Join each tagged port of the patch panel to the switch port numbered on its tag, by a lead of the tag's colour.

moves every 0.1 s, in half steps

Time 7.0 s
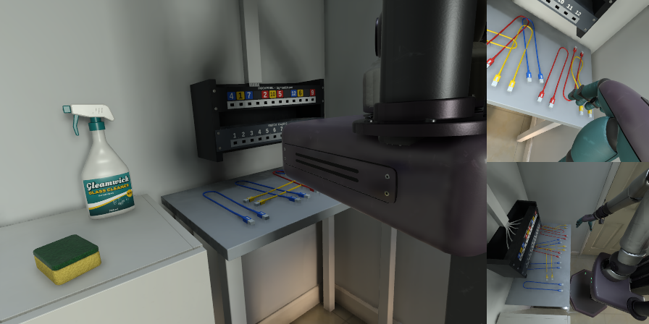C512 R614509414500600500470500595096t515488623i521606624m504606625r487607622l472604602e575393359

hold
R498496499
R498486499e500488500
R500474500e500474500
R501458498e500458500
R501446498e497450497
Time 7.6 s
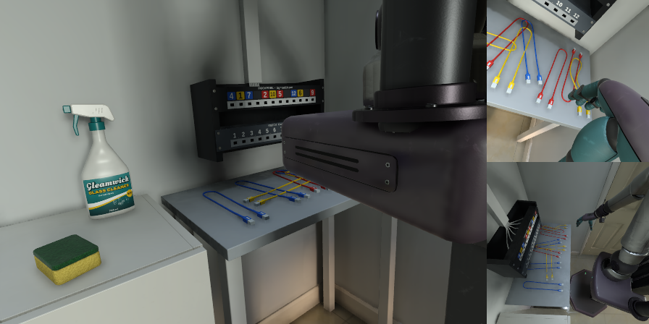C512 R614506414500600500470500595096t515488623i521606624m504606625r487607622l472604602e574390359

R500434497e494444492
R498436499e497442495
R500436500e498442496
R500442500e500442500
R500442500e500444500
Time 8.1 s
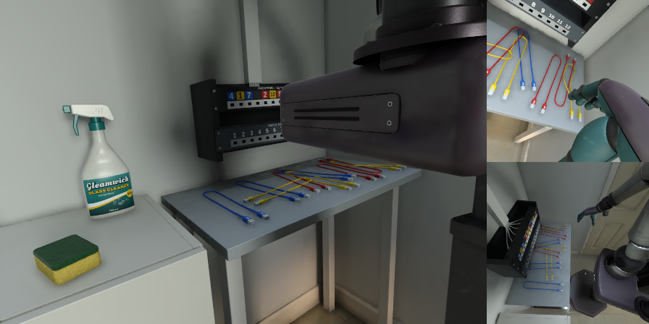C512 R614493414500600500470500595096t515488623i521606624m504606625r487607622l472604602e574378358

R498446499e500444503
R500446497e502444501
R500444497e502444501
R501444498e502444501
R500442500e500444500
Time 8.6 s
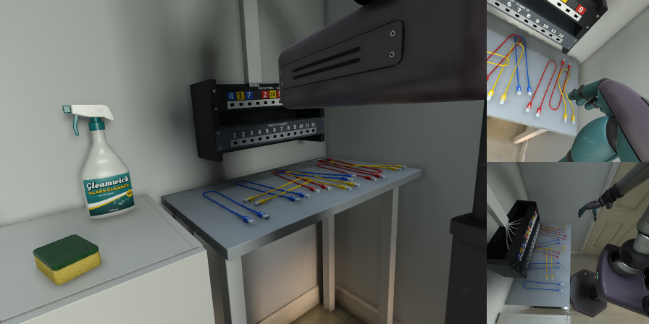C512 R614482414500600500470500595096t515488623i521606624m504606625r487607622l472604602e574367358

R500444500e502444501
R498444499e500444500
R498446499e502444501
R498446499e502444501
R500452500e505446507
